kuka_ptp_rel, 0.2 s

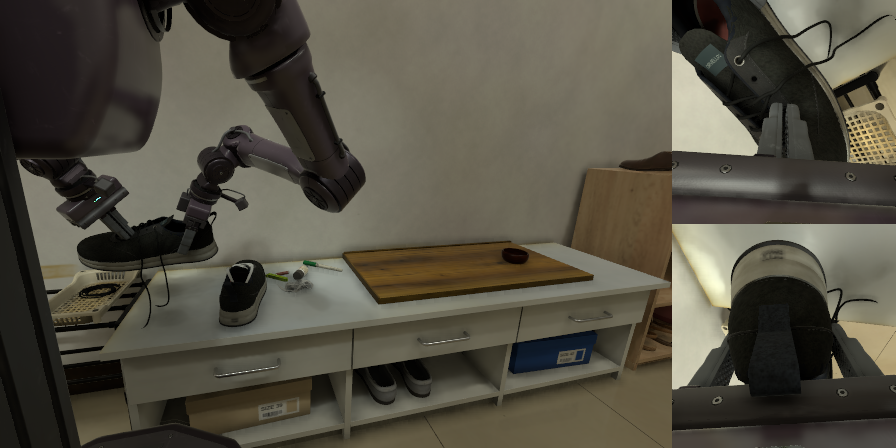R joints 27 31 -34 99 -74 -36 22, 490 -76 568, 24 41 -88, -96 0 -26, 81. L joints 26 37 -46 116 -61 -50 167, 458 44 600, 44 -33 -83, -59 59 -55, 3. Torso joints 470. Base. Camera -331 -235 808, 93 -25 -25, -25 -97 2

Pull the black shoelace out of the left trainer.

R: GRIP(71.4)
L: PTP_REL {A1 -0.27, A2 0.35, A3 -0.08, A4 0.33, A5 0.93, A6 -0.08, A7 -0.59}
L: GRIP(0.0)
